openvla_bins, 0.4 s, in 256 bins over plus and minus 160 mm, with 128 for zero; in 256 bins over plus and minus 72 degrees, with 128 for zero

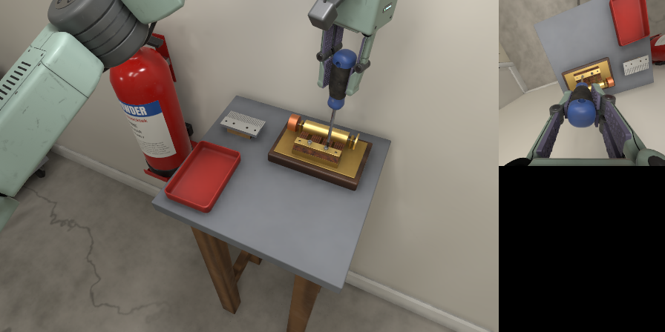R 142 -137 509, 5 62 78, -69 -54 48, 31. Base. Camera 547, -5 -62 -78

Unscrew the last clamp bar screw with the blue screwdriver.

128 131 133 128 130 131 46 128 128 128
